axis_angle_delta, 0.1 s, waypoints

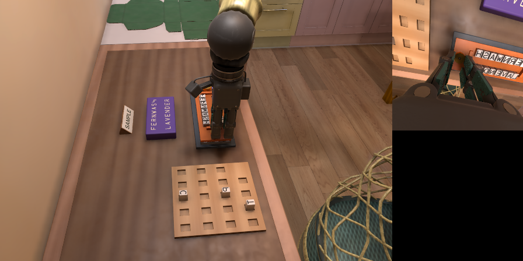R 651 83 60, 0 0 -100, 17 -99 0, 22. Camera 630 606 555, 11 -71 -70, -99 -16 1

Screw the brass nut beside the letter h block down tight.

position: 0.0 0.2 -0.2; rotation: 0.00 0.00 -1.00 7.3; gripper: 0.0
